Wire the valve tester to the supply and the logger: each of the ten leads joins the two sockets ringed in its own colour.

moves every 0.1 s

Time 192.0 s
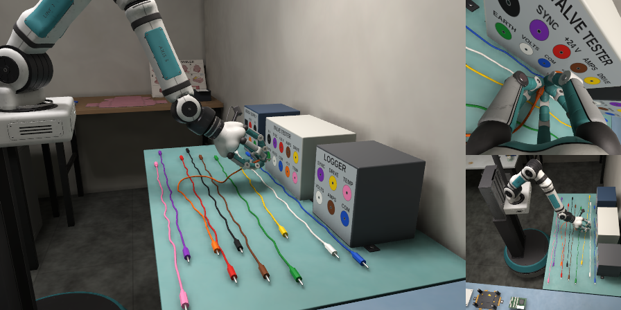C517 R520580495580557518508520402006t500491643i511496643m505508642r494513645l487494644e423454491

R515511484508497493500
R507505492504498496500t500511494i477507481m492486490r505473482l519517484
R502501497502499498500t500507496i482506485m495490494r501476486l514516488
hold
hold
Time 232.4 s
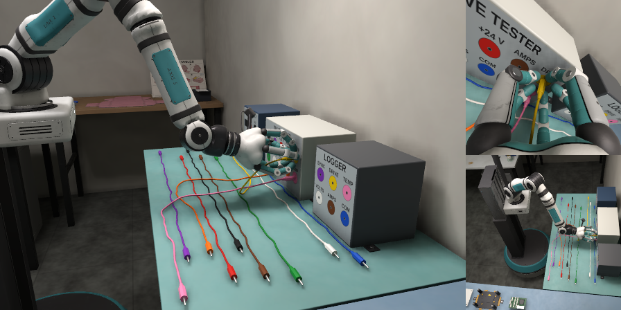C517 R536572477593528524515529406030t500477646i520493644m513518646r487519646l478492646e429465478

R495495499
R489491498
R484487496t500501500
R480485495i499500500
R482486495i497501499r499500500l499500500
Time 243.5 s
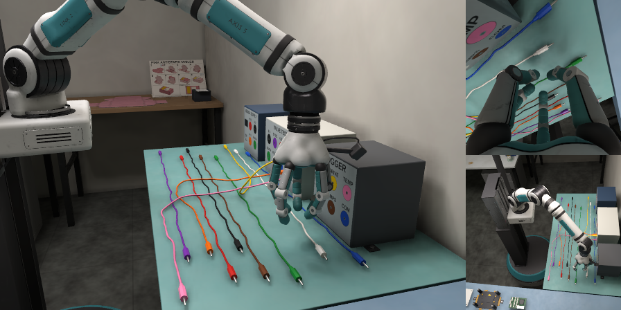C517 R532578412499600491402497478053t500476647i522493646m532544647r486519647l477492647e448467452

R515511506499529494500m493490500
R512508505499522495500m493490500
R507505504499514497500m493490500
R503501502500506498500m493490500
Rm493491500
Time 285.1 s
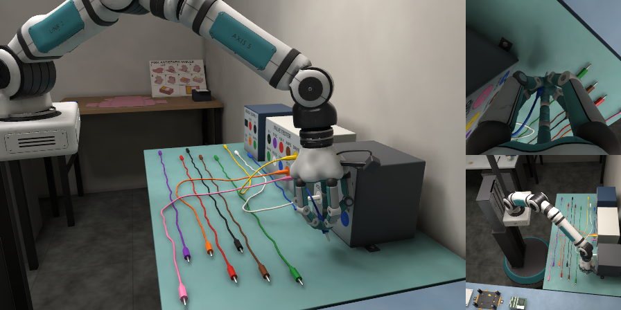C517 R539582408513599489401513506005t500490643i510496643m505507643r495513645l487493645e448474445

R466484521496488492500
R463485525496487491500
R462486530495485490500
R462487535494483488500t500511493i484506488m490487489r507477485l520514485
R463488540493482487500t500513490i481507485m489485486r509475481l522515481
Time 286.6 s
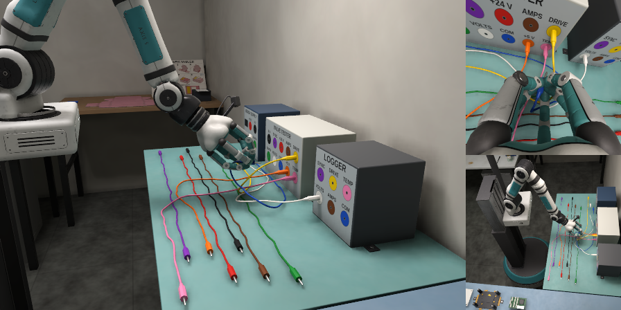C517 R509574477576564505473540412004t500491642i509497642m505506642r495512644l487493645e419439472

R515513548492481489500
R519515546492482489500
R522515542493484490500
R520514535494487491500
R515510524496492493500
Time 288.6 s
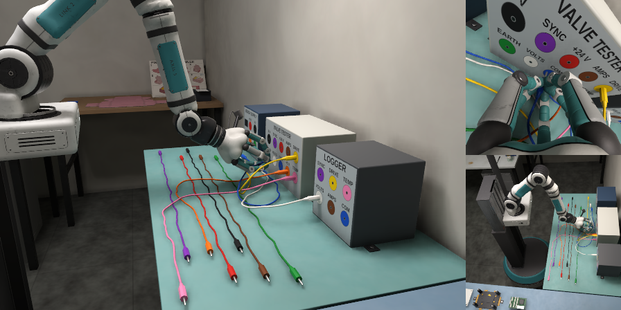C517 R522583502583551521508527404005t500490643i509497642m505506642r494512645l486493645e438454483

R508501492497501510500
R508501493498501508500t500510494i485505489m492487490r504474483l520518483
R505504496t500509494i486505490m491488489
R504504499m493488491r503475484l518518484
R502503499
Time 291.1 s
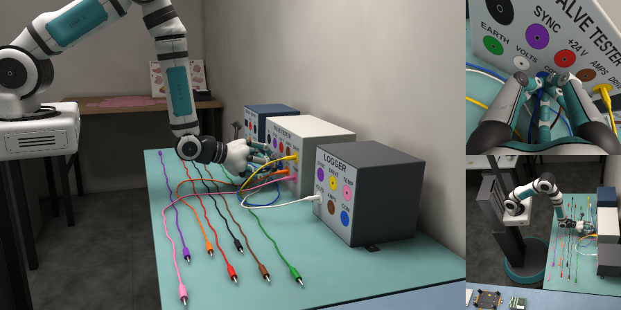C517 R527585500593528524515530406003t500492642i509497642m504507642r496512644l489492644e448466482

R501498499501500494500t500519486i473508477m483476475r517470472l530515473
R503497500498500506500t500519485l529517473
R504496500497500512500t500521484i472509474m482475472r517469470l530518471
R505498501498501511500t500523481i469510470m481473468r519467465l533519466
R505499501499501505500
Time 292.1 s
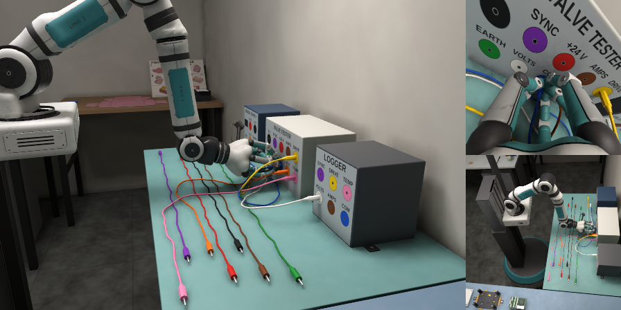C517 R529585501593528523515530406002t500493642i508497642m504506642r496512644l490491643e449468483

R512499502
R515499503l533519467
hold
Rt500522482r519467466
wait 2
R507499501
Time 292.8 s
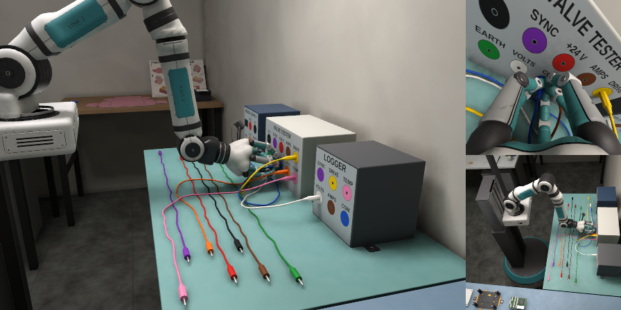C517 R529585501593528523515530406002t500493642i508498642m503506642r496512644l490491643e449468483

R501499500
R499499499
R499499499500500500500
hold
hold
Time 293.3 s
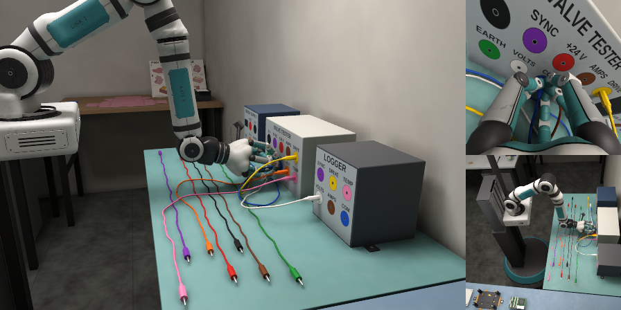C517 R529585501593528523515530406002t500493642i508498642m503506642r496512644l490491643e449468483

R499499499t500519485i472509474m483476473r518470470l531516471
Rt500506494i487504489m493489489r508483486l516510487
R498499499t500490503i506498502m505507502r496501500l496502500
R495497498t500484505i514495505m510514505r491507503l488500503
R490494497r490507503l488500503
R485491495500500501500r492505502l489501503
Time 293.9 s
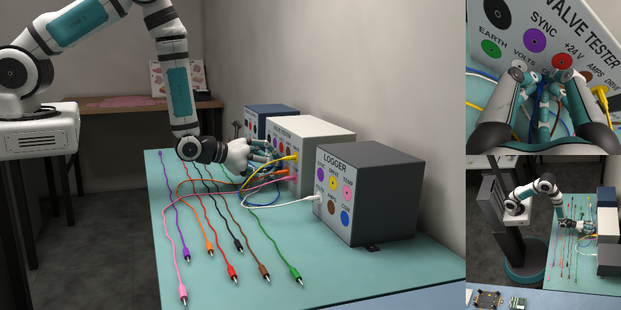C517 R527584500593528523515530406025t500479646i519494646m511516645r489517646l480491646e448466482

R482487492i504499501r496503500l495502501
R479483489501502503500r499501500l499502500
R479482481502505508500l501501500
R482483471504508512500
R486486462506511515500l501500500
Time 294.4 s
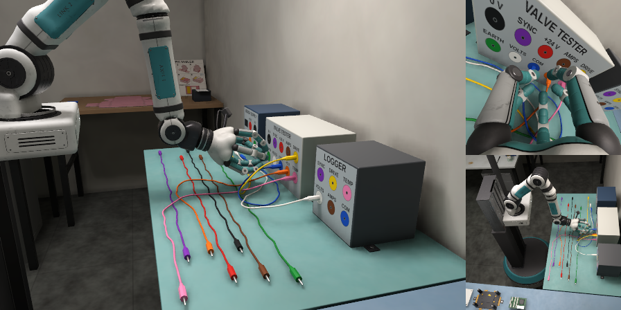C517 R517576491591538518505534406032t500476647i523492647m513519647r485520647l476493647e437453477

R490489456507514517500
R494492452508516518500
R497494451508517517500
R500496451508518517500
R502497451508519516500
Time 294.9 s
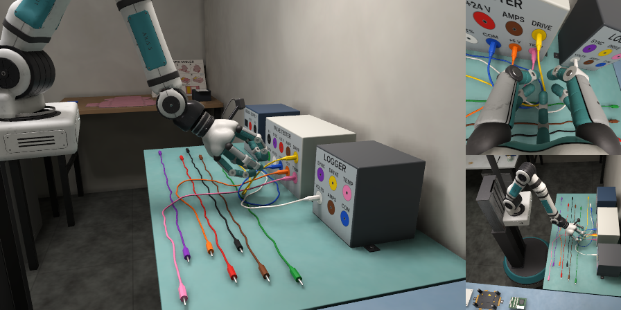C517 R514573465577563501466543416032t500476647i523492647m513519647r485520647l477492647e422441468

R504499450507519515500
R505500450507519515500
R507502451508519515500
R508503451508520515500
R508504450507520515500
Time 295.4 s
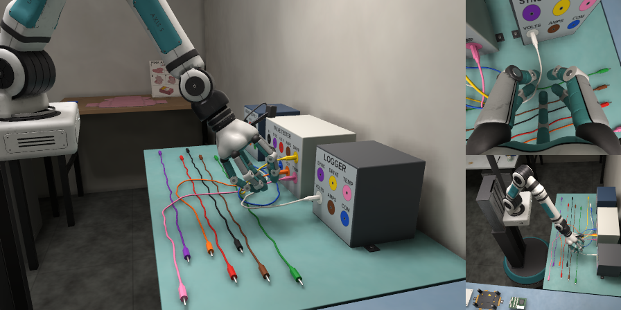C517 R516574441557581489431540439032t500476647i523492647m514519647r485520647l477492647e422442461

R508504450507520514500
R508505450507520514500
R508506453507520514500
R508507455507520514500
R507507457506520513500
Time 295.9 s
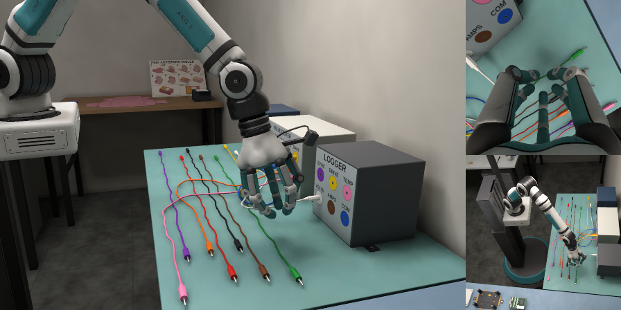C517 R521578413525596486405521479032t500476647i523492647m514519647r485520647l477492647e433453449

R505507461505519512500
R504506466505517511500
R503504475504512509500
R501502485502508505500
R500500494500504502500
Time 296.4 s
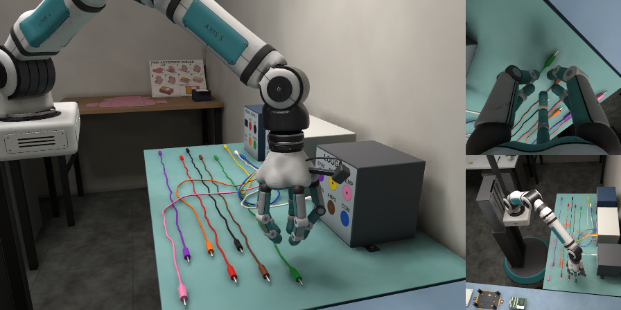C517 R523582396503599490400504507032t500476647i523492647m514519647r485520647l477492647e442467440

hold
hold
hold
hold
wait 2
R498498502
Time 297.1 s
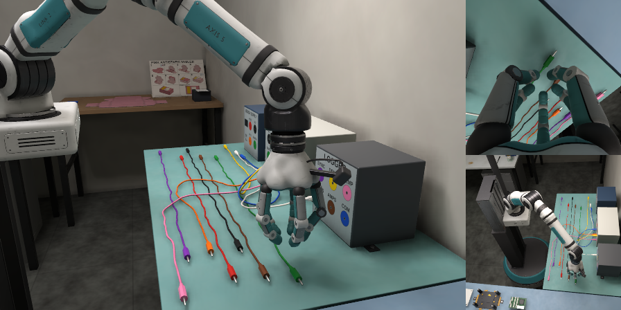C517 R523582396503599490400503508032t500476647i523492647m514519647r485520647l477492647e442467440

hold
hold
hold
R501504497
R502510493
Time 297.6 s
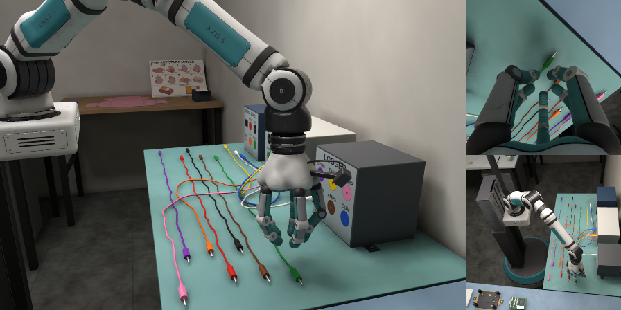C517 R523583395503599490400503508032t500476647i523492647m514519647r485520647l477492647e442468440

R503518487
R505522483
R504520486
R502515492
R500510496
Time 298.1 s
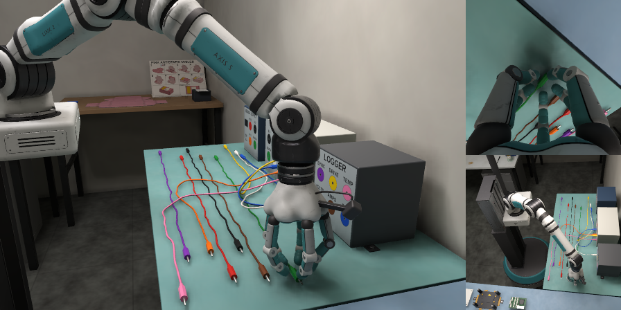C517 R525594389502599490400503508032t500476647i523492647m514519647r485520647l477492647e446478435

R499507499
R499505500
R499503500t500502500i498501500m499498500r501499500l502501500
R499501499t500506500i496502500m498496500r503496500l505502500
R499500498m497496500l505502500
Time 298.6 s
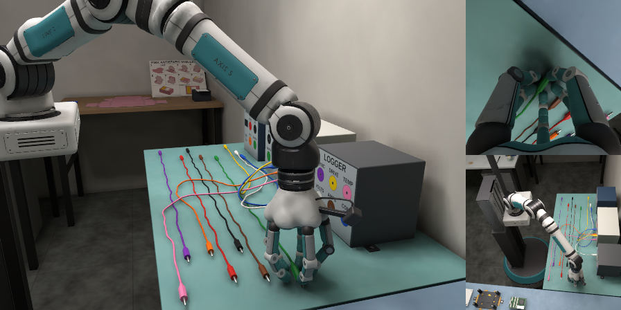C517 R526595388503599490400504508027t500480647i521493646m512517647r487518647l479494647e447479435

R499500498t500506500i496501501m497496500r503496500l506502500
R499500498i496501501m497496500r503496500l502500500
Ri496501500r501499499l501500499
Rt500502498i497501498m498498498r503496497l506502497
R498498500t500501500i497501500m499499500r503496499l505502499
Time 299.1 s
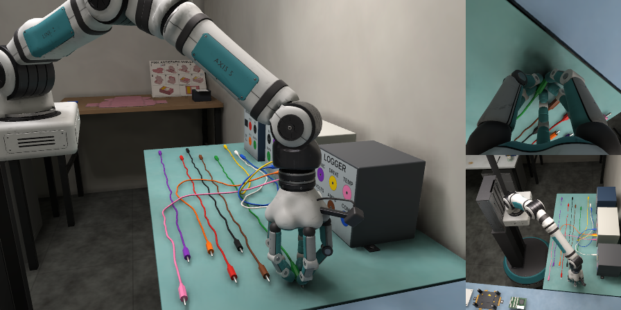C517 R526595387503599490400504508018t500485646i517494646m509513646r489516647l481493647e447480434

R498496501i497501500l506502499
R499495501i496501500r503495500l506503499
Ri495501499r503494498l506503498
R499498500i495502498r503493498
Ri494502498l506504497
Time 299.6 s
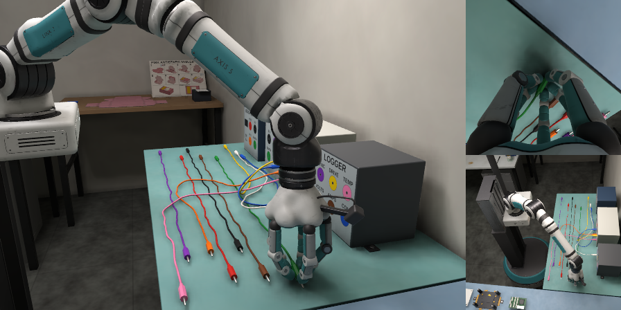C517 R526594387503599490400504508016t500485647i518494648m509513647r491515648l483493648e446479434

Ri493502497r502493497
R499497500t500504500i495502498m498497500r501495498l504503498
R499495501t500503498i492503496m498496498r504492496l507504496
R498491503t500510494i482506490m492488492r510484490l517507490
R497486506t500516488i473509481m486480482r516475480l527511480
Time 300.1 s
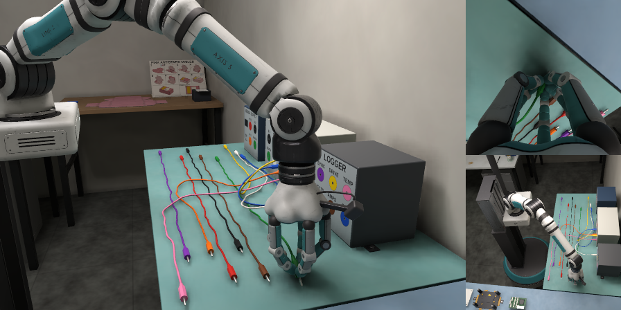C517 R526592388503599490400504508008t500489645i513496646m506508645r494513647l487493647e446478435

R496481513t500520485i469510474m483477477r518470473l532514474
R494479521t500519487m484478479r517471475l530514476
R494483520t500518488m484479480
R497491510r516471476
Rr515471476
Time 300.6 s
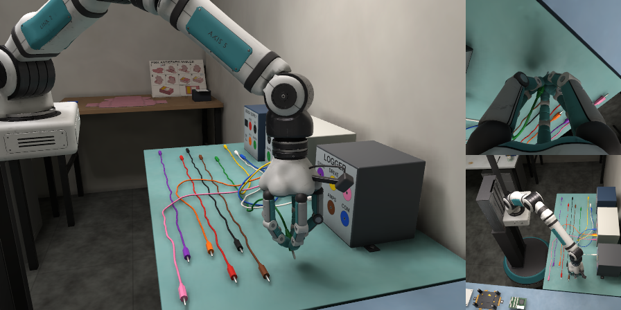C517 R524584395503599490400504508005t500491644i512496646m506507644r495513646l488493646e443470439

R499500500t500513492i475508482m488485487r511477483l523512484
Rt500511493i477508483m489486488r510478484l521511485
Rm489486489r510478485
Rl521512485
R499500499
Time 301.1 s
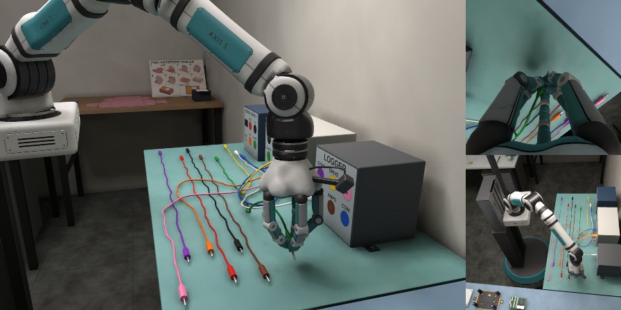C517 R524585395503599490400504508006t500490644i512496646m506507644r495513646l488493646e443470439

R500507496
R501514494
R501517494
R501514496t500508496i484505490m493491493r507485491l514508491
R499509499t500502499i496501498m498498498r502496498l504502498
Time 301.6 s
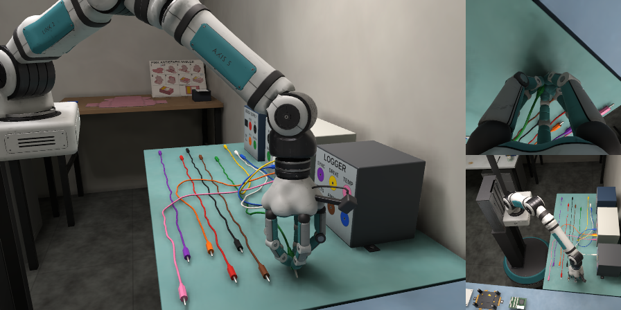C517 R525592392503599490400503508007t500490645i512496646m506508644r495513647l487493646e445475437

R499504501t500499500i501500500m500501500r499500500l499500500
hold
Rt500499499i501500500m501500500r500500499l500500499
Ri502499500m501500500r500500499l500500499
Rt500496500i505498500m503503500r498502499l498500499
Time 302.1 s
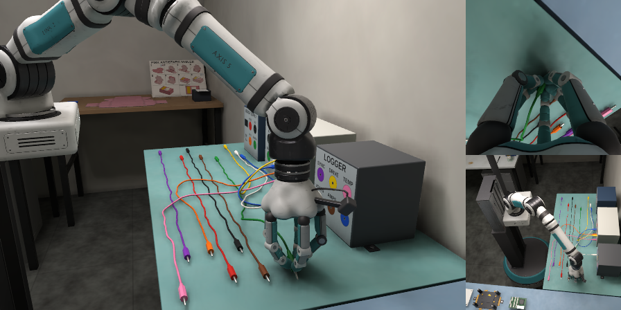C517 R525593392503599490400504508011t500488644i514495646m507509645r493516647l485492647e446476437

Rt500490501i510497500m506508500r494505499l493499499
Rt500489502i512496500m507510501r492506499l491500500
R499499501i507498501m505508502r495503500l493500501
Ri502499501l497501501
hold
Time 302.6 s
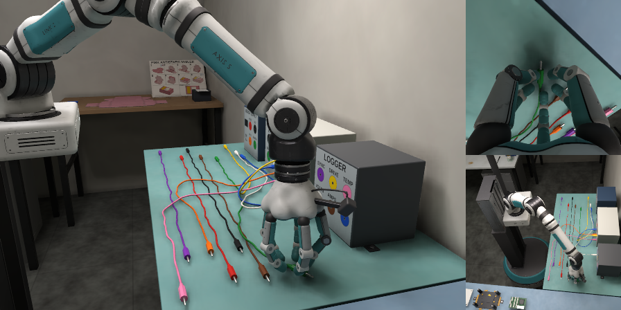C517 R525593392503599490400503508032t500476646i524492647m514519646r486520646l477492647e446476437

R498494501
R497481505
R497471507
R498477505
R498487502
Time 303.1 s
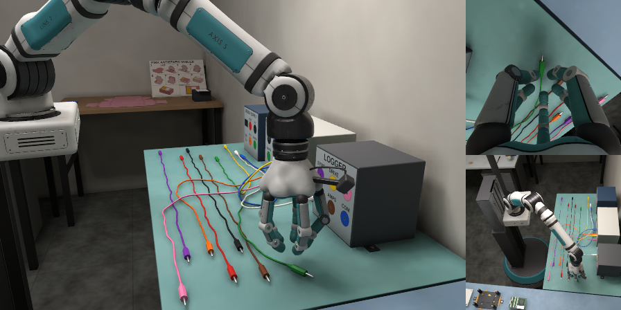C517 R524584394503599490400504508032t500476646i523492647m514519646r486520646l477492647e443470439

R497491503
R496490506
R496493507
R497497505
R498499503
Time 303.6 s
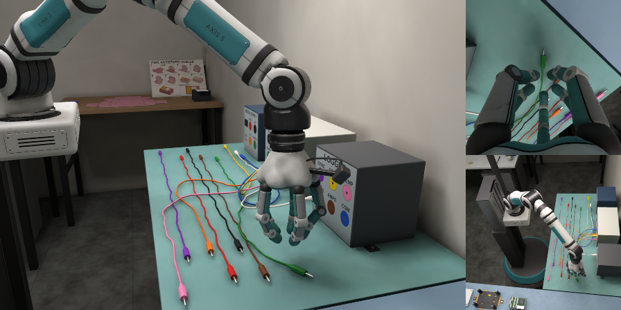C517 R523582397503599490400504508032t500476646i523492647m514519646r486520646l477492647e442467440

hold
hold
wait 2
R499500500500497500500
R500502498500494500500
R502505497500489500500
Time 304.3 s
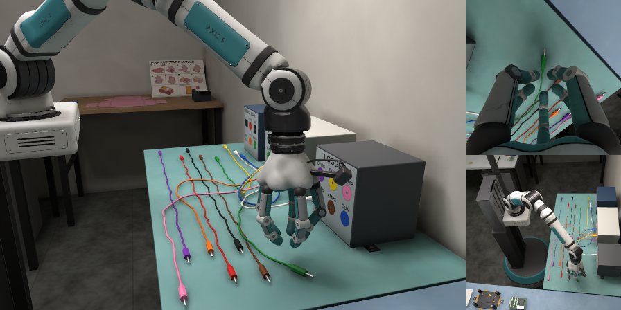C517 R523583396503599490400503501032t500476646i523492647m514519646r486520646l477492647e442467440

R503508496501485500500
R503509495501484500500
R504509494500483500500
R504509495499482500500
R503509495500483499500
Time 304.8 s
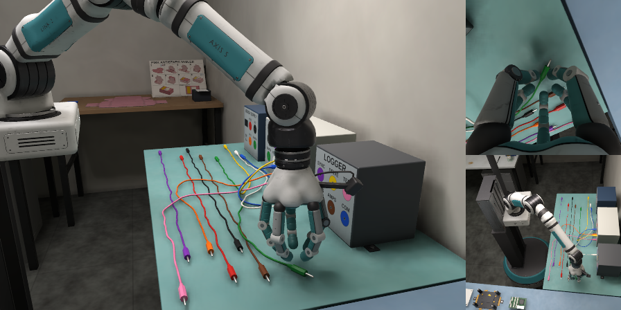C517 R526588393505600492405503470032t500476646i523492647m514519646r486520646l477492647e444472438

R503509495500484499500
R503509496500485500500
R502508497499490500500
R501507498499495499500
R500507499500497499500
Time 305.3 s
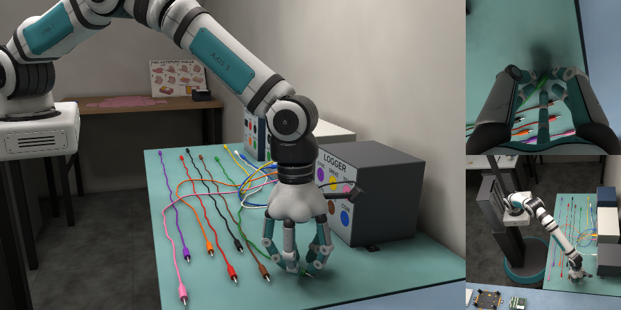C517 R528594391508599493413503452032t500476646i523492647m514519646r486520646l477492647e446477436

R500506500
R500504500
R499502500t500501501i498501500m500499501r500499501l502501500
R499501500t500504501i495502500m498497501r502496501l505502500
R500500499i495502500m497496500r502496500
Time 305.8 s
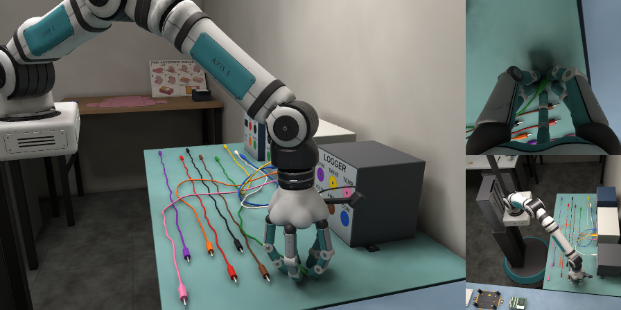C517 R528595391508599493413504451028t500479647i522493647m513518647r487519647l479493647e446478435

R501500499t500506500i494502500m496495500r503495500l505502500
R501500499t500504499i496502499m498497499r502496499l501500499
Rt500502499i497501498m498498498r502496498l504501498
Rt500500499
R499497500r502497498
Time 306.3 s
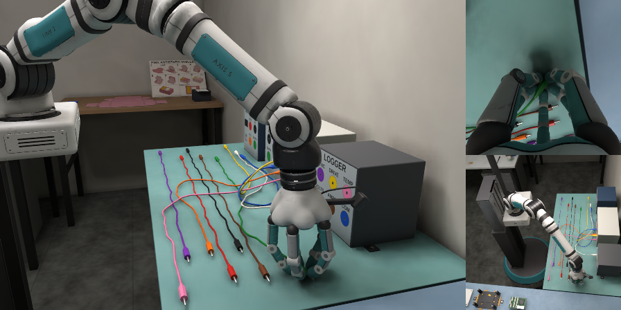C517 R529595390508599493413504451020t500483646i517494646m510514645r489516647l481493647e447479435

R499495500
R499495500
hold
hold
hold
R499496501t500502499i496501498m499497499r502495497l505503497
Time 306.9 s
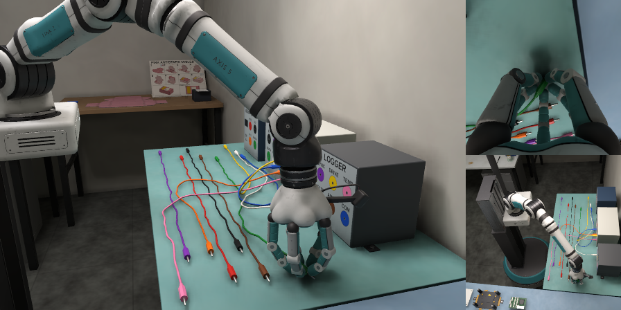C517 R529594390508599493413504451019t500483646i517494646m510514645r490516646l482493646e446479435

R498493501t500509495i486505492m492489493r508487491l515506491
R496487503t500517490i476508484m486481485r515478483l525509483
R492483506t500518488i471510478m485480481r516475479l528511478
R487479512t500512492i480507485m489485487r511480485l522511484
R483481516t500507495i488504491m493490492r506485490l515510489
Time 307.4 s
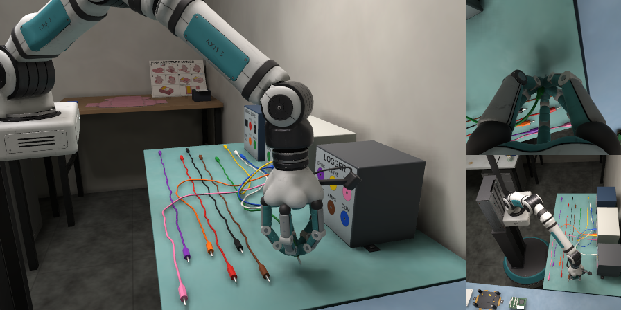C517 R525586394508599493413504451006t500489642i509497642m506507641r495512643l488493644e443471437

R488487512i487504491
Rt500508495i487505491l516510488
R499499500r506484490
hold
hold
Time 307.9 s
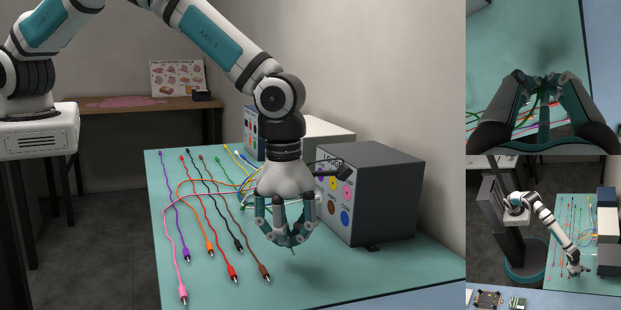C517 R523585396508599493413504451006t500489642i509496642m506507641r495512643l488493644e441467439

hold
R498496507500500498500
R497492516499499494500
R495486529498497489500r505484490l516510488
R492482540498495486500
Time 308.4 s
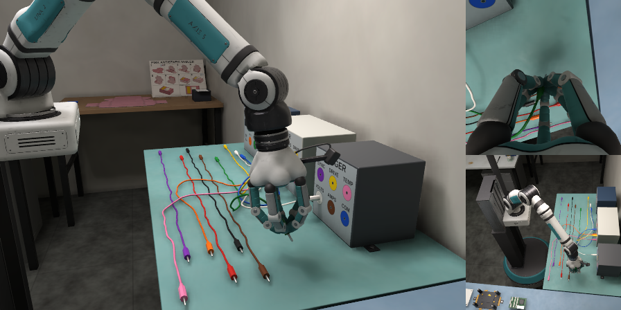C517 R522581405520598492415513448006t500489642i509496642m506507641r495512643l488493644e437460443

R491481548497494485500
R490483551496494485500i486505490m492489492r506483489l517511487
R490486553495492485500i487505491m493491493r505484490l516511488
R490488553495490486500i486505490m492489492r505483489l517511487
R490490553494488488500t500511493i483506487m490487489r507480486l520512484
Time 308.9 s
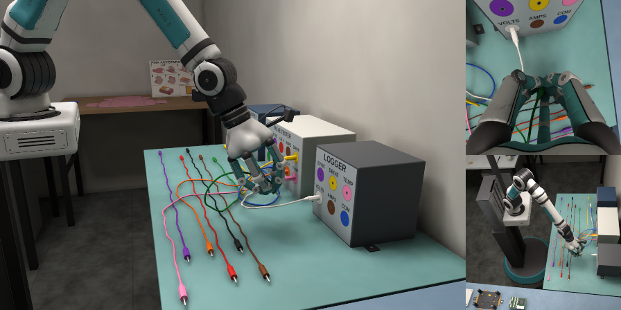C517 R518573433547588489430529434006t500489642i509496642m506507641r495512643l488493644e424443457

R489492553494488489500t500513492i481507485m489485487r509478484l523513482
R490493552494488490500t500512493i482506487m490486488r508479486l521513483
R491494552495487490500t500513491i480507484m488484485r509477483l524514480
R492497555496486490500t501512492i482507486m490485487r508478485l522513482
R492499556496486491500i481507485m489485486r508477483l523513481
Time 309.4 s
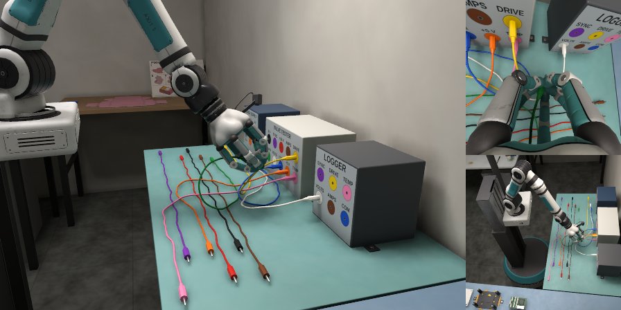C517 R514570462565576494454532417006t500490642i509496642m506507641r495512643l488493644e417438468

R492500554497487491500t501513491i480507484m488484485r509476482l524514480
R493501553497488491500
R495504554497488492500t501513491
R496505554498488492500t501509494i485505489m492489491r505481488l518512485
R497507553498488492500t501509494l519512485
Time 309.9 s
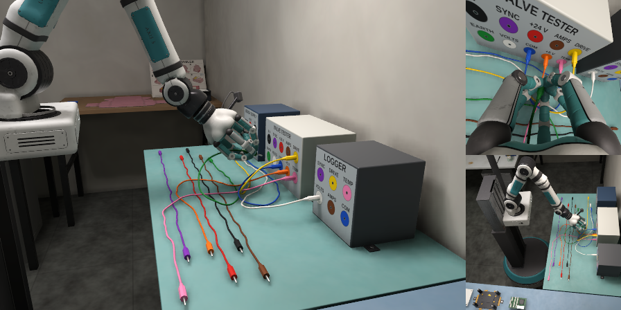C517 R511572492576565505479532407006t500490642i509496642m506507641r495512643l488493644e419439479

R499509552498488492500t501511492i482506486m490486488r507478485l521513482
R502511552498489492500t501509494i485505489m492488491r505480487l519512485
R504512551498489492500t501511492i482506486m490486488r507478484l521513482
R505514548498490492500t501507496i488505491m494491493r503483490l516512488
R507514543498492493500t501509494i485506489m492489491r505480488l519513485
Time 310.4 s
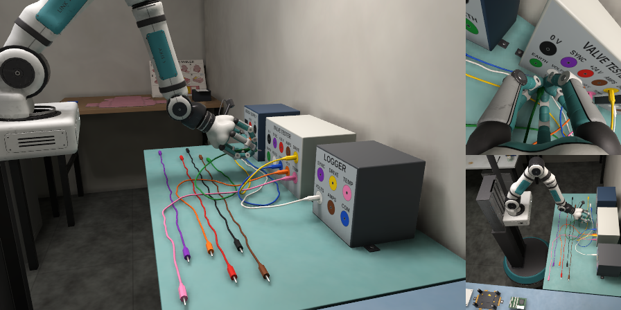C517 R514579520583554517502528404006t500489642i509496642m506507641r494512643l488493644e428448493

R506511531498494495500t501508495i486505490m493490492r504481489l517512486
R504507519499496496500t501507496i488505492m494491493r503482490l516512488
R502503508l516512487
R500501502501499499500t501507495i488505491
Rt501508495
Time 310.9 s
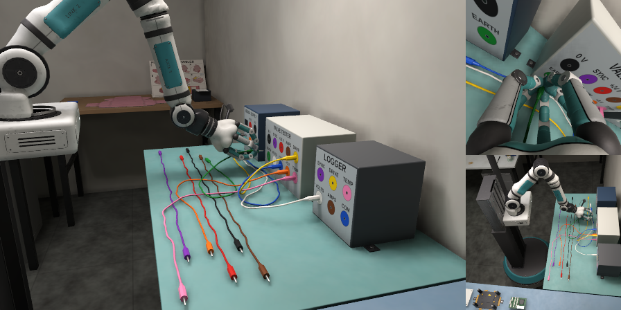C517 R515582528584550521508527404006t500489642i509496642m506507641r494512643l488493644e432454500

Rt501507495
hold
hold
hold
hold
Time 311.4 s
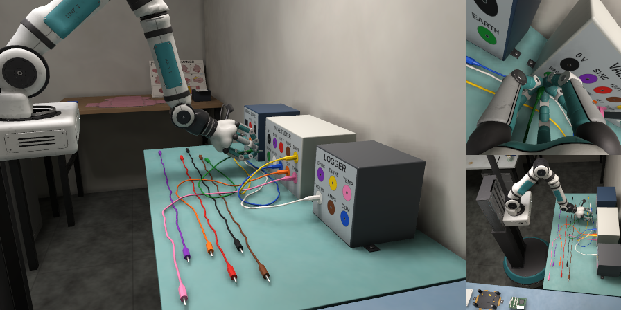C517 R515582528584550521508527404006t500489642i509496642m506507641r494512643l488493644e432454499

R500499497
hold
R500499498
hold
hold
